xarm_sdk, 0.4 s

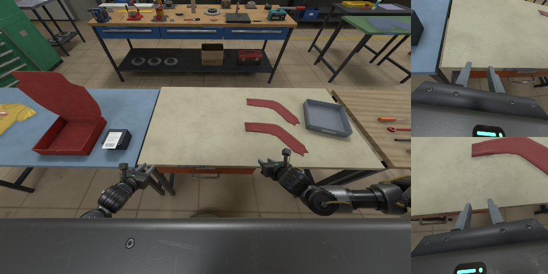R 415 -288 939, 70 6 -71, 8 -100 0, 36. L 394 276 923, 81 -19 -55, -23 -97 0, 36. Base. Head 0 55. Camera 122 0 1564, 57 0 -82, 0 -100 0
right.set_servo_cartesian([415.3, -287.8, 938.7, -179.9, -44.6, 4.5])
right.set_gripper_position(280)
left.set_servo_cartesian([394.2, 276.1, 923.2, 179.7, -56.4, -12.9])
left.set_gripper_position(278)
base.move(0.0, 0.0, 0.0)
head.move(0.0, 55.0)

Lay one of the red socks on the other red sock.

right.set_servo_cartesian([420.9, -299.8, 943.3, -180.0, -46.8, 5.4])
left.set_servo_cartesian([420.5, 300.5, 943.8, 180.2, -55.1, -11.7])
